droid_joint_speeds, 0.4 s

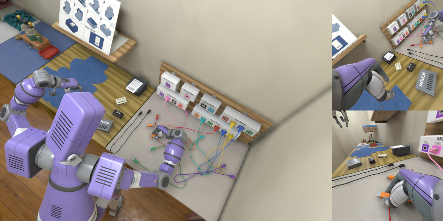R joints 45 42 1 82 91 -90 -25, 452 -280 14, -37 50 -79, 80 59 0, 3, tips 16 34 125, 16 60 126, 7 44 67, -10 40 59. L joints 84 59 -22 122 82 -94 15, 458 219 263, 0 -1 -100, -82 57 -1, 15, tips 15 -25 124, 15 -68 125, 6 -43 75, -10 -40 67. Torso joints 387. Base. Camera -61 -382 1251, 51 5 -86, 27 -96 10

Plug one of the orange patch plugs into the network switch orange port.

[0.01, 0.02, 0.02, 0.06, 0.02, -0.02, 0.07, 1.00, 0.000, 0.005, -0.001, 0.000, -0.003, -0.002, 0.000, 0.000, -0.007, 0.000, 0.004, -0.004, 0.00, 0.00, 0.00, 0.00, 0.00, 0.00, 0.00, 0.84, 0.000, 0.000, 0.000, 0.000, 0.000, 0.000, 0.000, 0.000, 0.000, 0.000, 0.000, 0.000, 0.000, 0.000, 0.000, 0.000]
